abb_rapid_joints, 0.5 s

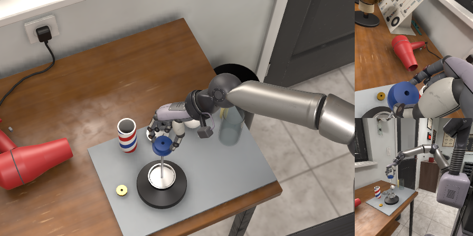R joints 146 13 36 88 5 -38 -15, 505 80 252, -26 33 -91, 79 62 0, 21, tips 13 16 104, 13 60 105, 6 38 52, -9 36 47. Torso joints 682. Base. Camera 12 345 1367, 42 -25 -87, -47 -88 3
MoveAbsJ [146.5,12.6,35.8,87.6,5.5,-38.5,-14.9], vmax, fine, tool0;
g_MoveTo 20.5;
Set_thumb [12.7,16.1,104.5];
Set_index [12.5,60.3,105.2];
Set_middle [5.6,38.0,52.4];
Set_ring [-8.6,35.9,46.7];
Set_torso [682.5];
Set_base [0.0,0.0,0.0];

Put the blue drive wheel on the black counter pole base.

MoveAbsJ [145.3,12.9,35.8,89.2,5.3,-36.1,-15.8], vmax, fine, tool0;
g_MoveTo 5.5;
Set_thumb [12.9,27.2,102.7];
Set_index [13.9,49.3,103.1];
Set_middle [5.6,38.0,52.3];
Set_ring [-8.6,36.0,46.7];
